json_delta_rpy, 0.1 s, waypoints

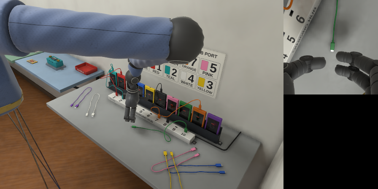R 626 -257 927, 2 8 -100, -81 -58 -7, 18, tips 0 -21 158, 15 19 160, -15 20 160. Base. Camera 39 -950 1661, 58 61 -54, 73 -69 1

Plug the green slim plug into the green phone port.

{"arm": {"position": {"x": 9.9, "y": -13.9, "z": -38.0}, "rotation": {"roll": 0.3, "pitch": 0.3, "yaw": 0.2}, "grip": 0.08, "thumb": {"thumb_x": 0.0, "thumb_y": 1.5, "thumb_z": -0.5}, "index": {"index_x": 0.0, "index_y": -1.5, "index_z": -0.5}, "middle": {"middle_x": 0.0, "middle_y": -1.5, "middle_z": -0.5}}}
